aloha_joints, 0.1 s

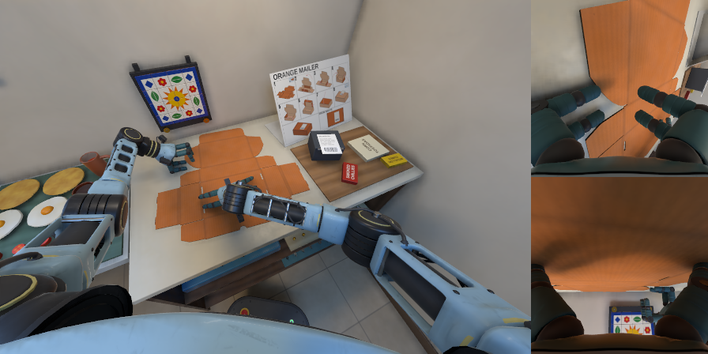R joints 53 -6 -87 74 19 -60 -33, 476 198 11, 55 37 -75, -56 83 0, 112, tips 19 -95 112, 19 94 113, -19 95 113, -19 -94 113. L joints 43 33 -1 39 67 -83 87, 593 388 18, 34 -59 -73, 29 -68 68, 41, tips 19 28 112, 19 -29 113, -19 -27 112, -19 28 113. Torso joints 735. Base. Head 8 52. Camera 123 12 578, 61 9 -79, 14 -99 0
[0.747, 0.568, -0.018, 0.678, 1.169, -1.454, 1.517, 0.37, 0.019, 0.028, 0.112, 0.019, -0.029, 0.113, -0.019, -0.027, 0.112, -0.019, 0.028, 0.113, 0.921, -0.107, -1.520, 1.299, 0.327, -1.049, -0.571, 1.00, 0.019, -0.095, 0.112, 0.019, 0.094, 0.113, -0.019, 0.095, 0.113, -0.019, -0.094, 0.113, 0.735, 0.000, 0.000, 0.000, 0.140, 0.907]

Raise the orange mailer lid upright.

[0.559, 0.566, 0.047, 0.953, 1.185, -1.360, 1.589, 0.37, 0.019, 0.028, 0.112, 0.019, -0.030, 0.113, -0.019, -0.029, 0.113, -0.019, 0.029, 0.113, 0.912, -0.099, -1.536, 1.282, 0.321, -1.002, -0.587, 1.00, 0.021, -0.088, 0.118, 0.019, 0.095, 0.112, -0.019, 0.095, 0.113, -0.019, -0.095, 0.113, 0.734, 0.000, 0.000, 0.000, 0.137, 0.908]
